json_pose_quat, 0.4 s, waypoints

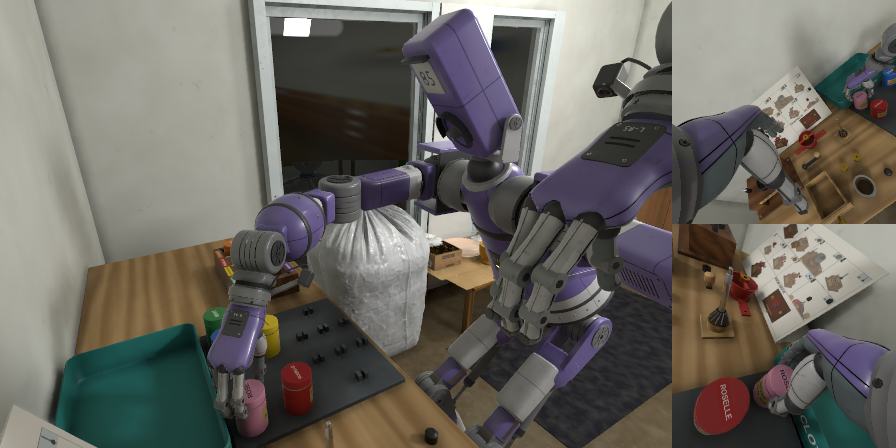R 667 144 74, 0 -1 -100, 63 77 -1, 47, tips 15 14 125, 24 77 126, 6 75 126, -10 40 66. L 436 442 359, 0 0 -100, -100 0 0, 96, tips 15 12 123, 21 -106 124, 4 -106 125, -13 -107 122. Base. Camera 700 628 528, -34 -87 -36, -93 37 -3
{"right": {"position": [0.667, 0.144, 0.074], "rotation": [0.001, 0.337, 0.942, -0.004], "gripper": 0.047, "thumb": [0.015, 0.014, 0.125], "index": [0.024, 0.077, 0.126], "middle": [0.006, 0.075, 0.126], "ring": [-0.010, 0.040, 0.066]}, "left": {"position": [0.436, 0.442, 0.359], "rotation": [0.000, 0.707, -0.707, 0.000], "gripper": 0.096, "thumb": [0.015, 0.012, 0.123], "index": [0.021, -0.106, 0.124], "middle": [0.004, -0.106, 0.125], "ring": [-0.013, -0.107, 0.122]}, "base": [0.000, 0.000, 0.000]}

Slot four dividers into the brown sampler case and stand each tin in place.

{"right": {"position": [0.667, 0.144, 0.075], "gripper": 0.031, "thumb": [0.015, 0.021, 0.124], "index": [0.024, 0.071, 0.125], "middle": [0.006, 0.070, 0.125]}}
